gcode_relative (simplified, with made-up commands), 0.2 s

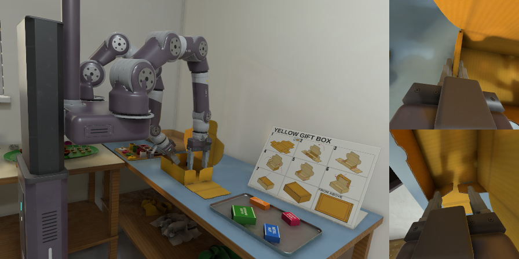R 426 -88 78, 1 0 -100, 99 -12 0, 65. L 462 119 32, 64 -3 -77, -11 -99 -5, 15. Base. Camera -280 -881 435, 64 75 -18, 77 -63 9

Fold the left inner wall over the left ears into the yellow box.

T1 G91 G1 X-0.4 Y0.0 Z0.2 A0.0 B0.0 C0.0 S65.8
T2 G91 G1 X-1.0 Y-1.4 Z-5.4 A-1.6 B0.1 C-0.1 S12.2
